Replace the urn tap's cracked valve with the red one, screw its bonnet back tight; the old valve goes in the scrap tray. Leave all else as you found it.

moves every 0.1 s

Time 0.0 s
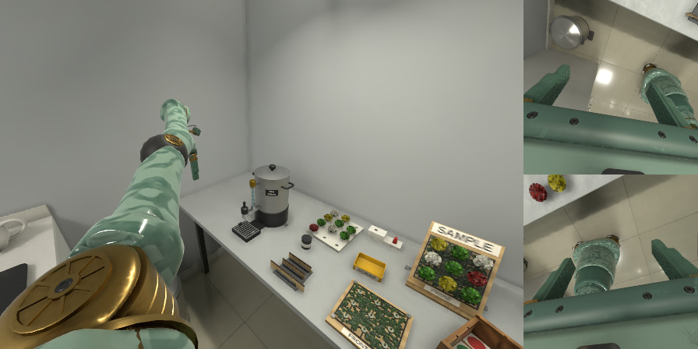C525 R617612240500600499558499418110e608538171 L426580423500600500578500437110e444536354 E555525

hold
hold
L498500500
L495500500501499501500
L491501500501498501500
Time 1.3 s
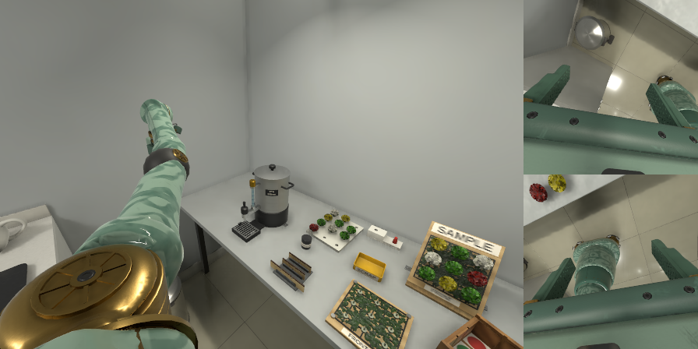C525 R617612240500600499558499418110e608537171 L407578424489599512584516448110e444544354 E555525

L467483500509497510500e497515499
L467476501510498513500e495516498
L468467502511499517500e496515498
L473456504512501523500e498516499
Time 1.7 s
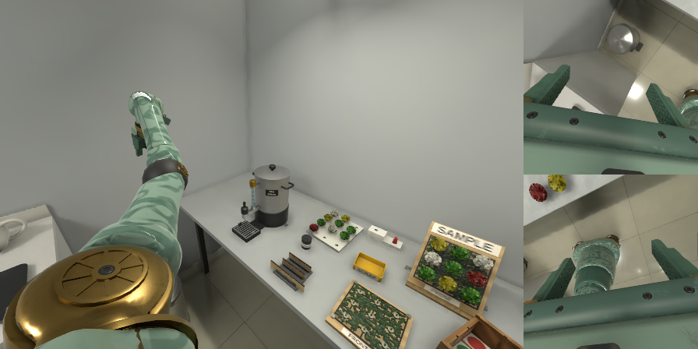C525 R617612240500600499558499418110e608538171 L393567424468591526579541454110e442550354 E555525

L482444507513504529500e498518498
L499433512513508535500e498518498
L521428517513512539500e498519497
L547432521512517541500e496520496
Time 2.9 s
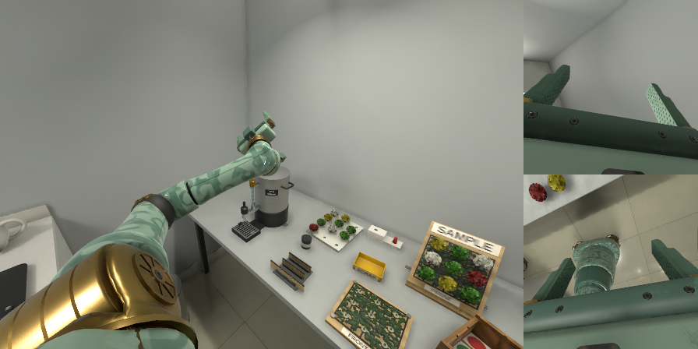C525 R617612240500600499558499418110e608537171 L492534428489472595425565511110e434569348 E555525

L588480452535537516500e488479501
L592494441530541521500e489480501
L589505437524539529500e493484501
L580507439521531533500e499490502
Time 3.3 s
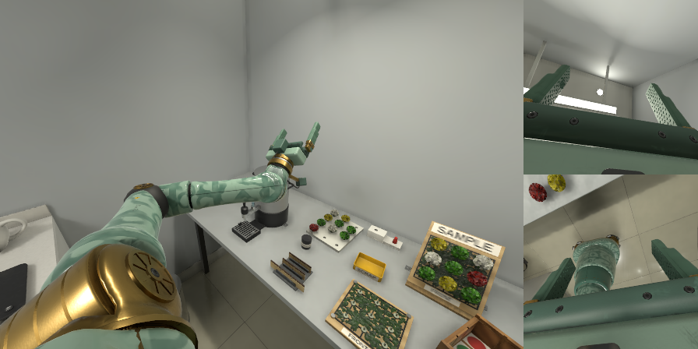C525 R617612240500600499558499418110e608538171 L529533404550446568432524570110e431563349 E555525

L569503442522523534500e504494503
L560502443525519533500e508496504
L553504442528518532500e508496504
L546508441530517530500e511495505
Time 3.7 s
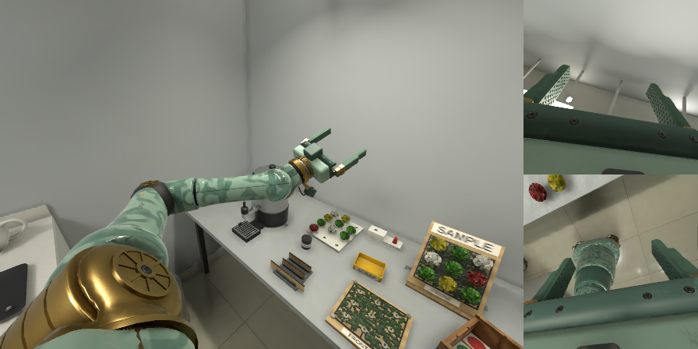C525 R617612240500600499558499418110e608538171 L554536380586460532455469583110e434562350 E555525

L538512441532517528500
L530516442533518527500
L523520445534518525500
L516523448535518523500e512497504
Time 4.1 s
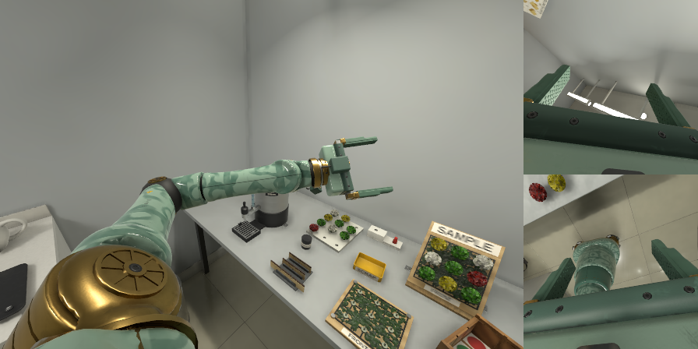C525 R617612240500600499558499418110e608537171 L566544357599489496494423563110e439560352 E555525

L509526454535517522500
L502525459535517520500
L497527466534517519500
L492527474534517518500
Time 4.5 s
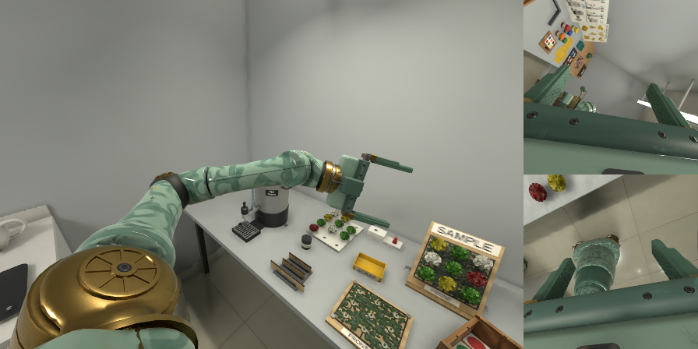C525 R617612240500600499558499418110e608538171 L566556341594525476529406516110e443558354 E555525

L489526480533517517500
L486524486531517516500
L484522492530516516500e509490503
L482519497529515515500e508488503
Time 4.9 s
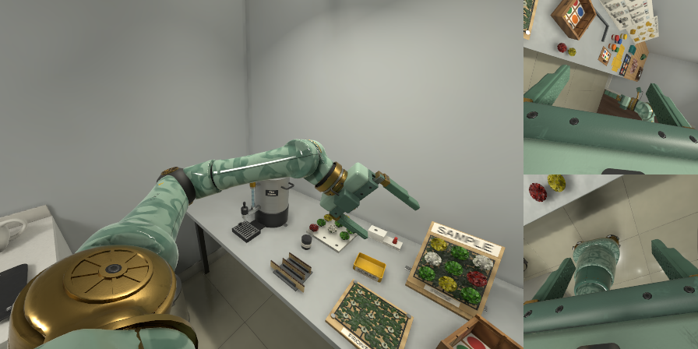C525 R617612240500600499558499418110e608538171 L560566336578557475547419465110e447555355 E555525

L482516501528515514500
L482514505526514513500
L482510508525513512500
L483508510523512512500
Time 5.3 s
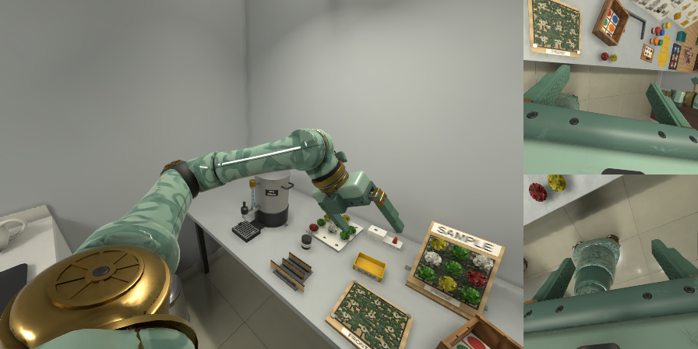C525 R617612240500600499558499418110e608537171 L553571338562577486549448430110e450551355 E555525

L484504511521511511500
L486502512520510510500
L487501512518509509500
L488499512516507508500
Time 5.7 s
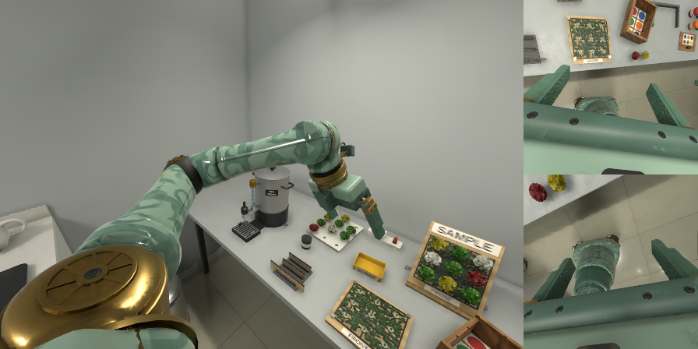C525 R617612240500600499558499418110e608537171 L547572343550587501543477413110e452549356 E555525

L489498511514506507500
L491497510512506506500
L493498508510505506500
L495498506507503504500
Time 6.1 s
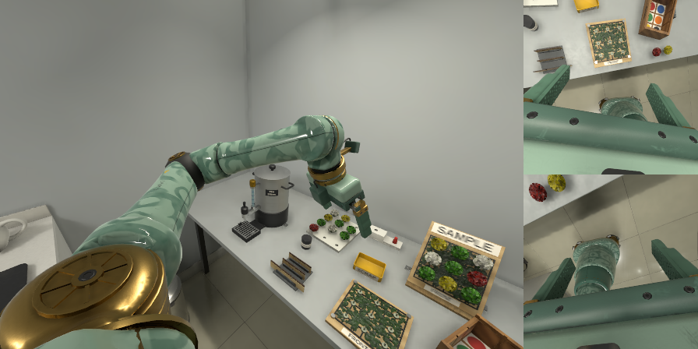C525 R617612240500600499558499418110e608537171 L544572347543589512537495407110e453547356 E555525

L496498504505502503500
L497498503504502502500
hold
L499499500
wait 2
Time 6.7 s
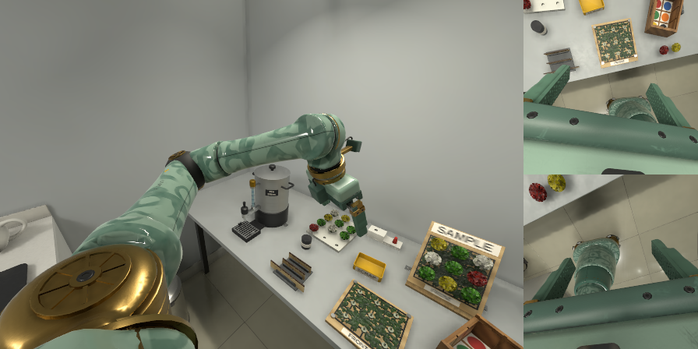C525 R617612240500600499558499418110e608537171 L543571348541590515535500406110e454546356 E555525

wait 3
R500499500 L500501500
L500503500
Re501505498 L500505500e501505500
Re501507498 L500507500e501508501
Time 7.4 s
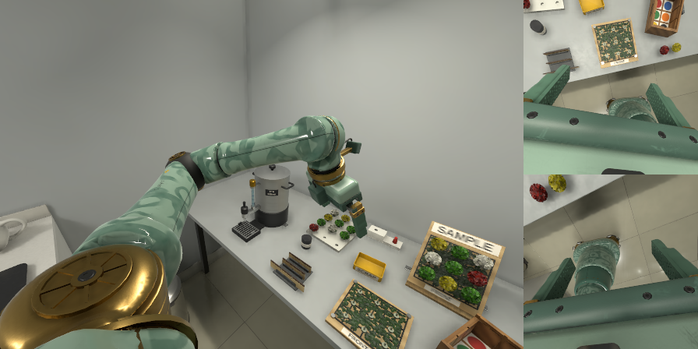C525 R617611240500600499558500418110e608537171 L543572348541590515535500406110e454546356 E555525

Re501506498 L500510499e501510501
R500498500e501505498 L500511500e501511501
Re501506498 L499512500e501513502
Re501508498 L499514500e501515502
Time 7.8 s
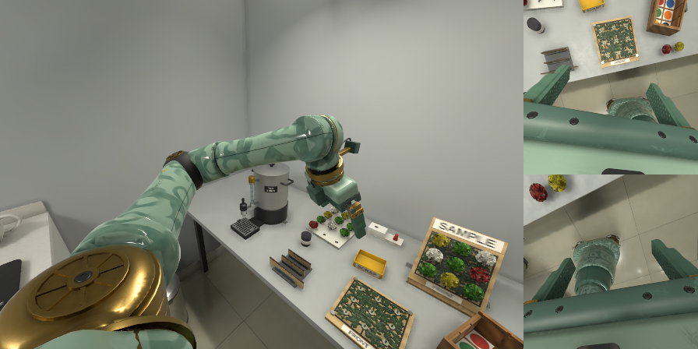C525 R616605239500600499558500418110e607534169 L541571347541590515535500406110e452545356 E555525

Re501509498 L500516500e501516502
Re501509498 L500517500e501517502
R499499499e501510498 L499519500e501520502
Re502511498 L499520500e502521503
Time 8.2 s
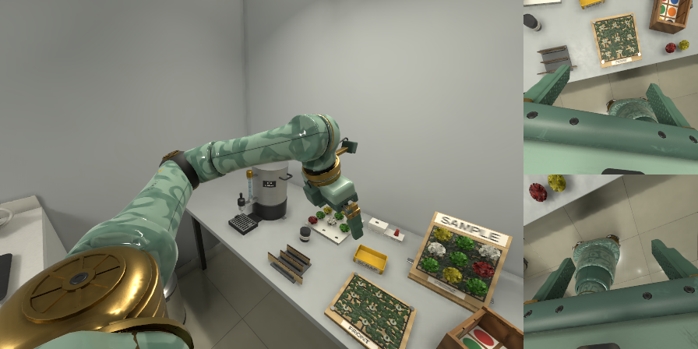C525 R614597238500600499558500418110e606530167 L539571346541590515535500406110e451545355 E555525

Re502512498 L500521499e502521503
Re502513499 L500522499e502522503
Re502512499 L500522500e502523503
Re502513499 L500522500e502523503
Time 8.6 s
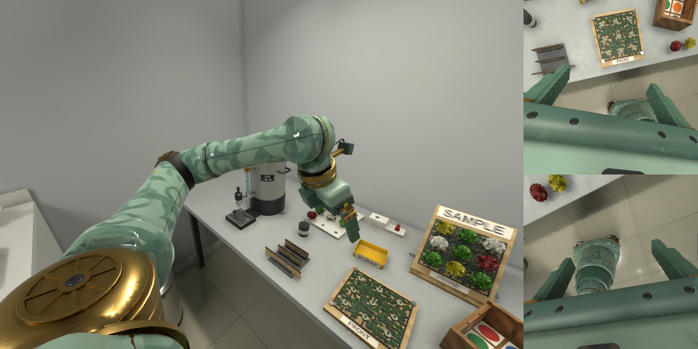C525 R611587236500600499558500418110e604526164 L537571344541590515535500406110e448544354 E555525

Re502513499 L499523500e502523503
R499500499e502513499 L500523500e502523503
Re502513500 L500524500499500501500e502523503
Re502511500 L500523500e501520503
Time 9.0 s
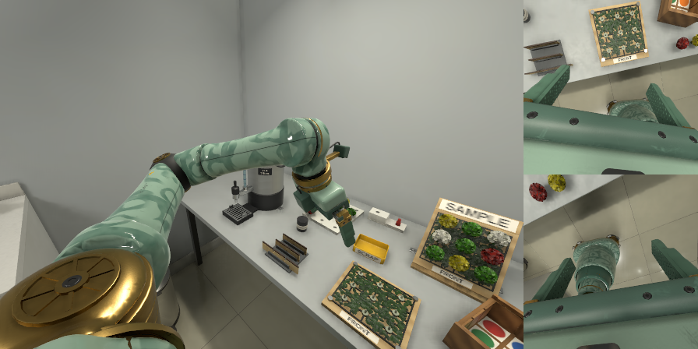C525 R608578233500600500558500418110e602523162 L534572342541590515535500406110e446546354 E555525

Re502510501 L499521499500500500500e500519503
Re502511501 L499520499e500520503
Re502512501 L500519500e501520503
Re502511501 L500518500e502519503
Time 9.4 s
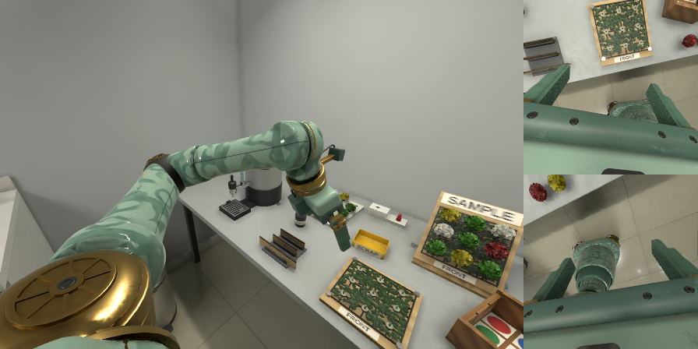C525 R605570231500600499557500418110e600519160 L531573340541590515535500406110e443546353 E555525

Re502511501 L499518499e502519503
Re502511501 L499517499e502519503
R500501500e502511501 L499516500e502518503
Re502511502 L500514500e502517504
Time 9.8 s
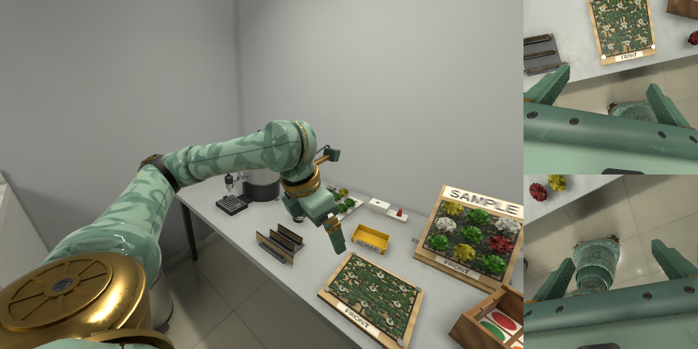C525 R602562229500600500557500418110e597516158 L528572338541590515535500406110e441545352 E555525

Re502511502 L500512500e503516504
Re501508501 L500510499e502513503
R499500499e501505501 L499508499e501509502
R499500499e501504501 L499506499e501506501
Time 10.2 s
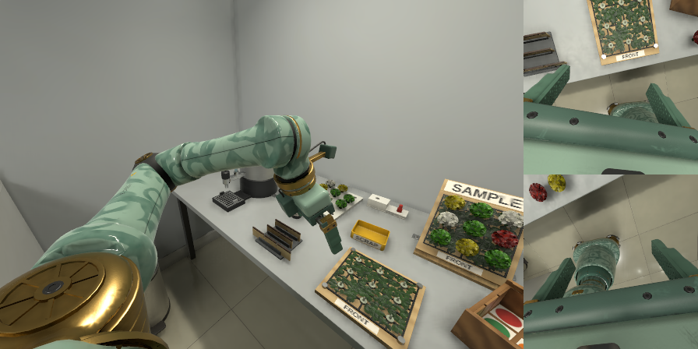C525 R599556227500600499557500418110e595513156 L525570336541590515535500406110e439545351 E555525

Re501504501 L499504500e499506501
hold
hold
hold
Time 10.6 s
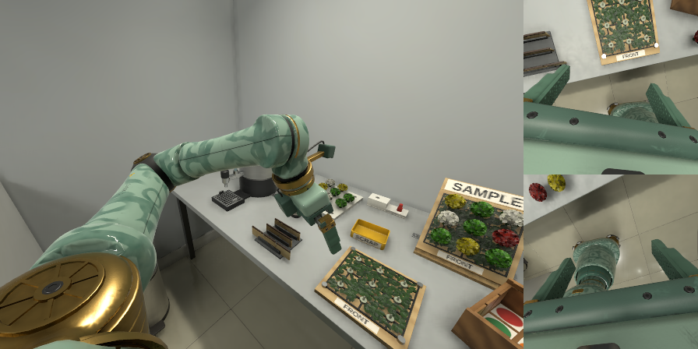C525 R599555227500600499557500418110e595513156 L525570336541590515535500406110e438545351 E555525

hold
hold
hold
B501501501
B502502504
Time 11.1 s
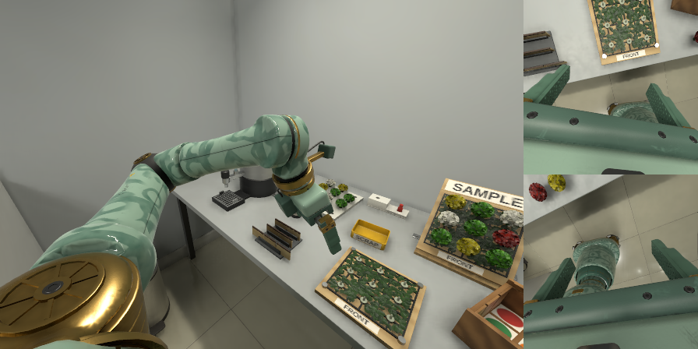C525 R599555227500600499557500418110e595513156 L525570336541590515535500406110e439545351 E555525

B504503507
B506504510
B508505513
B510506516
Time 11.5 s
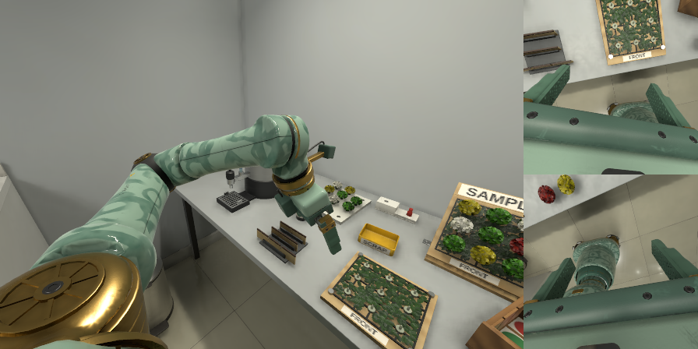C525 R599556227500600499557500418110e595513155 L525570336541590515535500406110e439545351 E555525

B512508519
B514510521
B515511524
B516511527
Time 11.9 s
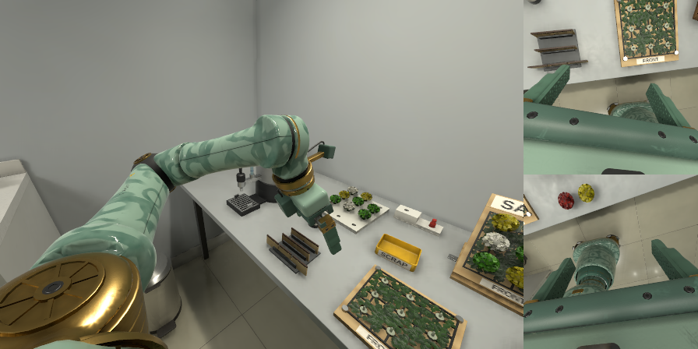C525 R599556227500600499557500418110e594513154 L525570336541590515535500406110e440545351 E555525

B518512529
B520514531
B521515533
B522516536
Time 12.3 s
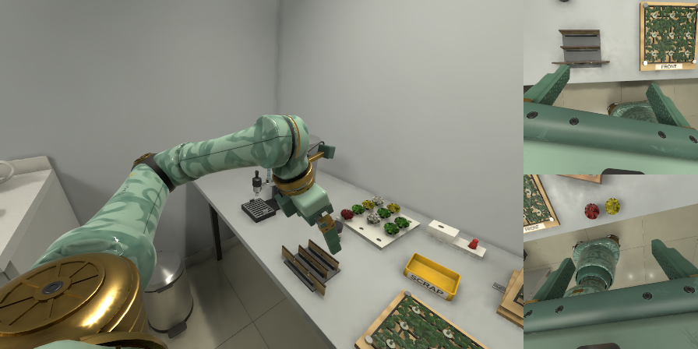C525 R599556227500600499557500418110e594513153 L525570336541590515535500406110e440545350 E555525

B523516537
B524517539
B524518540
L499500500 B525518541
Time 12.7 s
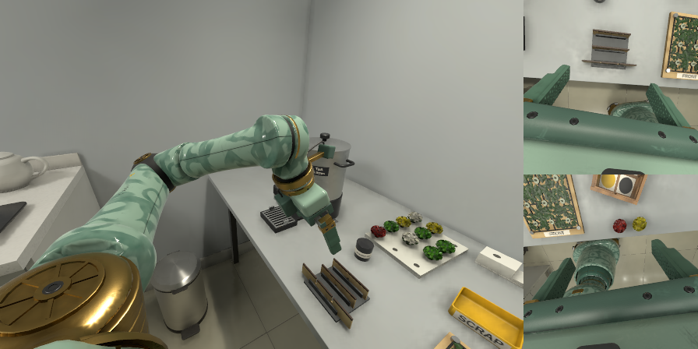C525 R599556227500600499557500418110e595513156 L525570336541590515535500406110e438545351 E555525

B526518542
B526519543
B527520543
B527520544
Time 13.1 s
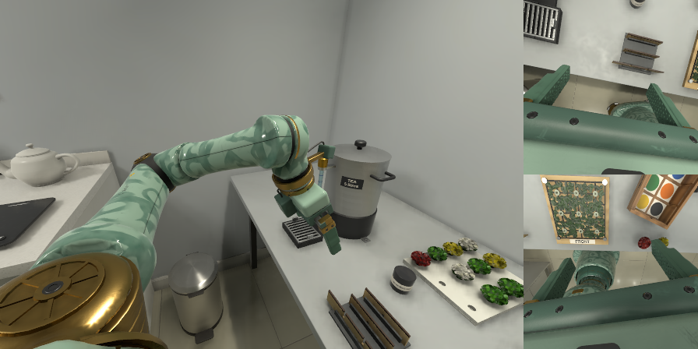C525 R599556227500600499557500418110e594513153 L525570336541590515535500406110e440545350 E555525

B527519544
B527519544
B527519543
B526519543
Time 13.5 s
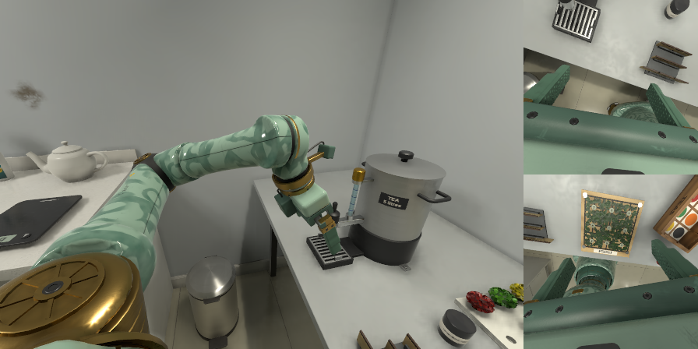C525 R599556227500600499557500418110e594513153 L525570336541590515535500406110e440545350 E555525

B526519542
B525519541
B525518540
B524517539
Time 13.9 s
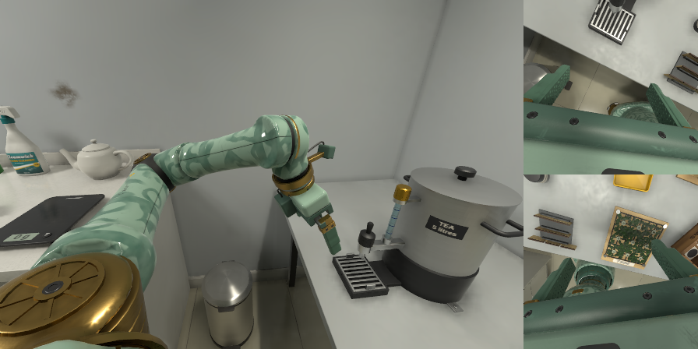C525 R599556227500600499557500418110e594513153 L525570336541590515535500406110e440545350 E555525

B523516537
B521515535
B520515533
B519514531
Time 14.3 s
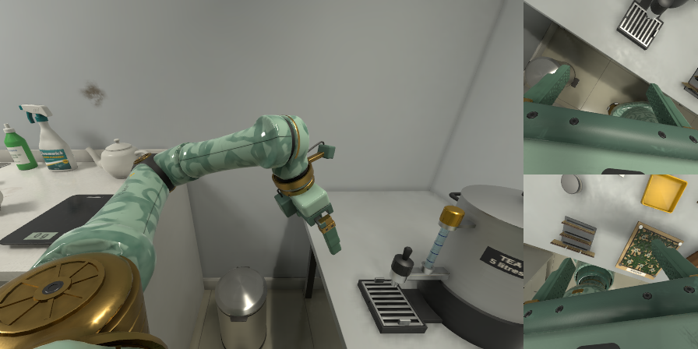C525 R599556227500600499557500418110e594513154 L525570336541590515535500406110e440545350 E555525

B518512529
B517511527
B515511524
B513510521
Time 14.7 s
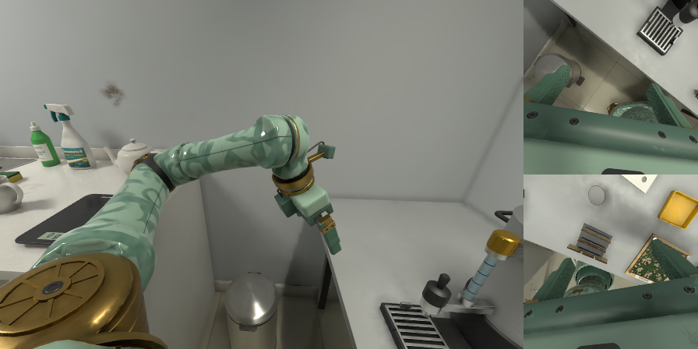C525 R599556227500600499557500418110e594513155 L525570336541590515535500406110e439545351 E555525

B511508519
B510506516
B508505512
B506504509
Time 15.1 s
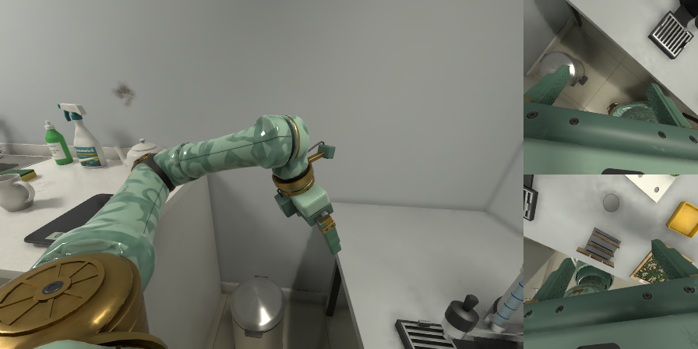C525 R599556227500600499557500418110e595513156 L525570336541590515535500406110e439545351 E555525

B504503507
hold
hold
hold
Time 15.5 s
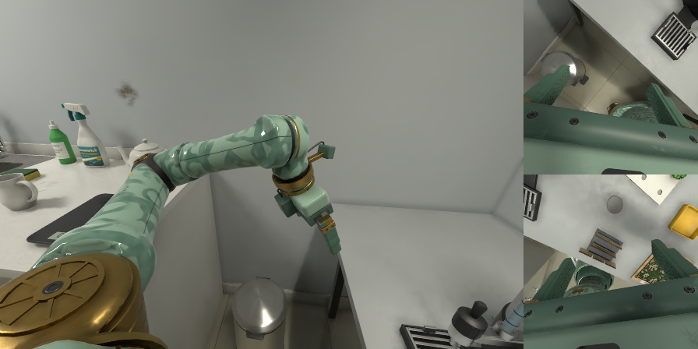C525 R599556227500600499557500418110e595513157 L525570336541590515535500406110e438545351 E555525

hold
hold
E498500
E485500
E460499
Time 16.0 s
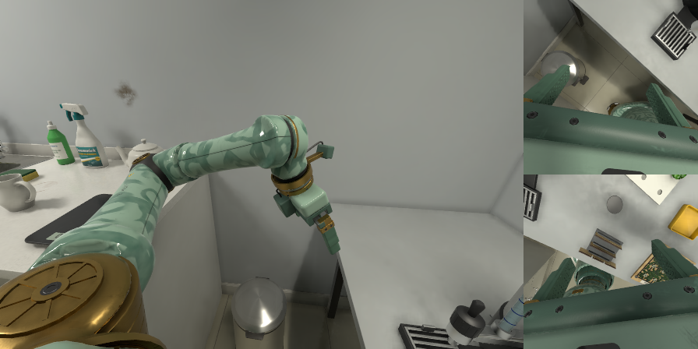C525 R599556229500600499558500419110e596513158 L523570336541590516536500407110e437545351 E554525

E427498
E395497
E369496
E351496
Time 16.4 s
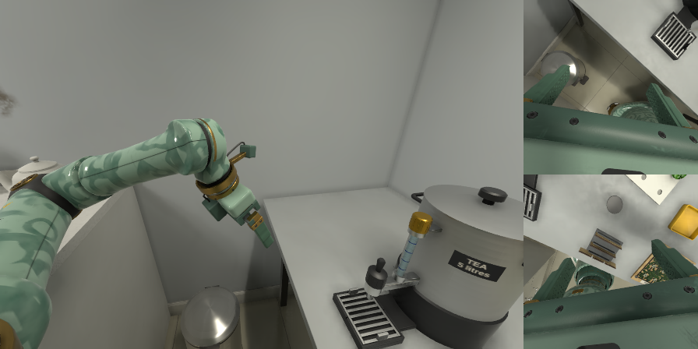C525 R592556266500600499584500446110e615514199 L482570339532590529568500426110e396546321 E532524

E344495
E349496
E364496
E389497
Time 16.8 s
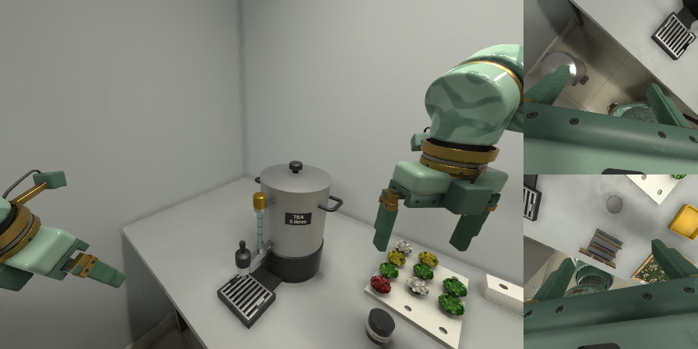C524 R556556312500600499600500500110e612514268 L425570314511590542597500475110e362546252 E500523

E422498
hold
hold
hold
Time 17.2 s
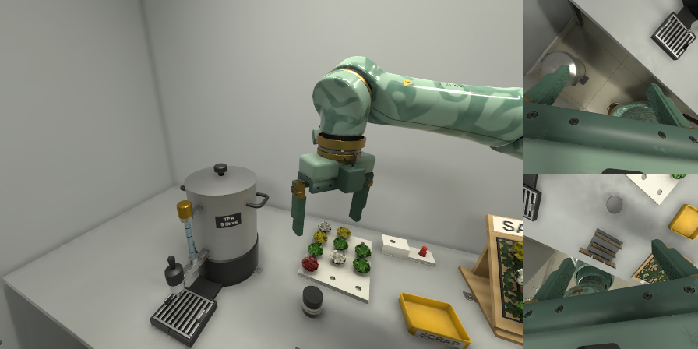C523 R525556327501600499594500533110e592514305 L400571286497590543600500508110e362546207 E480523

hold
hold
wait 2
R501501501501500500495 L508500506500506500496
R502503502502501501488 L516501514500514500489
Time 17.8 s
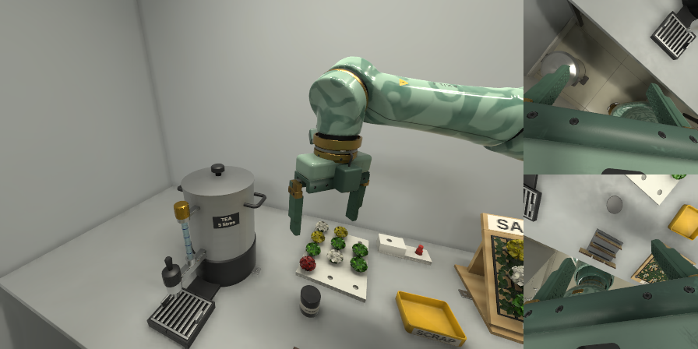C523 R524556328501600500594499534105e592514305 L401571286498590543600500506106e362546208 E480523

R503506504502501501500 L525503522500521500500
R504507505503501501490 L530504526500525500493
R504508505504501501500 L532503528501527500500
R505508506504501502487 L533503528501528500492
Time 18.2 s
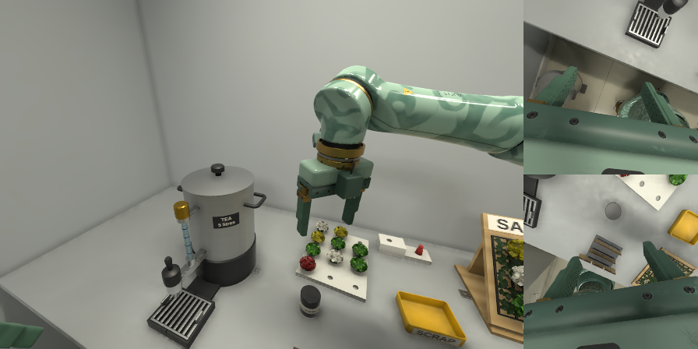C523 R526560330499600504595499532088e594516305 L413572296512590541596500472092e364550221 E480523

R506509507505502502500 L533503527501529500500
R506511508506502502486 L533504527500529499493
R506512508506502502500 L532504527500528499500
R507512509506502502488 L532503527501527500493
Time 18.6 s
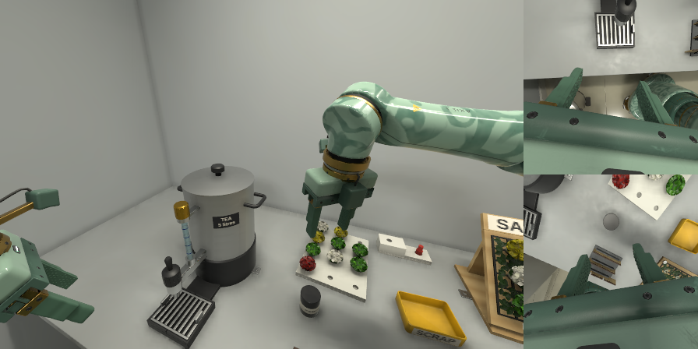C523 R528564333497599512596500529061e598520304 L426574308529590532576499435077e370555238 E480523

R507511509506502502500 L532503527501528500500
R506510507505502501491 L531505526501527500496
R505510506504501501500 L526508526501522500500
R504508506504501501494 L522512526501517500500
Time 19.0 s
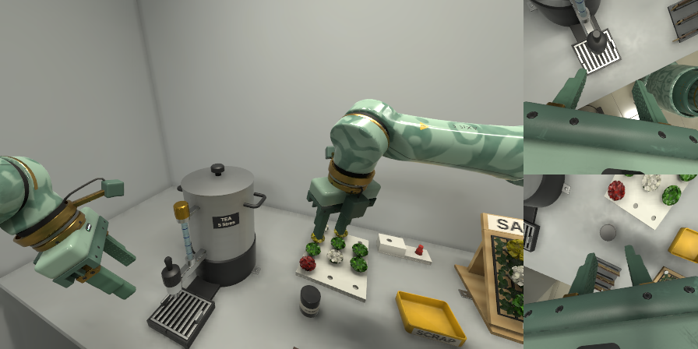C523 R531569337495598519596500527040e601524303 L439576319539590520546500411066e381558254 E480523

R504507505504501502500 L518517527501509500500
R503506504503501501496 L514520527
R503504503503501501500 L511520525
R502503502 L508517520
